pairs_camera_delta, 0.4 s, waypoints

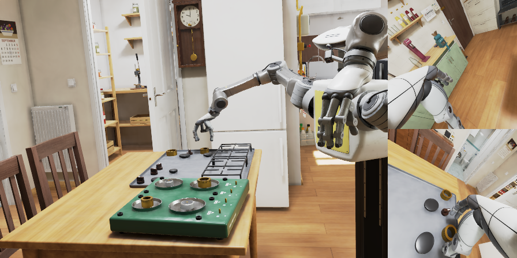R 55 53 2166, 8 98 18, -84 -3 54, 71, tips 12 7 134, 26 95 135, 6 94 136, -11 43 71. L 306 12 844, 8 98 19, 69 -19 70, 104, tips 9 10 133, 25 -112 135, 6 -113 135, -11 -113 131. Base. Camera 539, -8 -98 -18

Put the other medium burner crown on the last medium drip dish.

R: position x=+3 y=+31 z=+45 rotation rx=+0.3 ry=+0.1 rz=+0.4 grip=+1 thumb thumb_x=+0 thumb_y=+0 thumb_z=+0 index index_x=+0 index_y=+0 index_z=+0 middle middle_x=+0 middle_y=+0 middle_z=+0 ring ring_x=+0 ring_y=+0 ring_z=+0 | L: position x=+0 y=+0 z=+0 | base forward=+0 left=+0 turn_left=+0.0
